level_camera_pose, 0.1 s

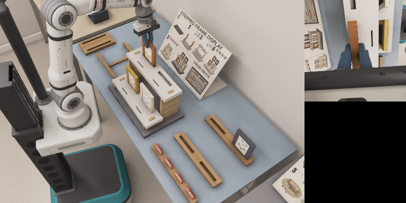R -19 934 1039, 11 98 -17, -85 0 -53, 14. Base. Camera 1252, 0 80 60, 100 0 0
R495734510511598483415500447014 B500500500

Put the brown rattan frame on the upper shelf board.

R495734510511598482415500447026
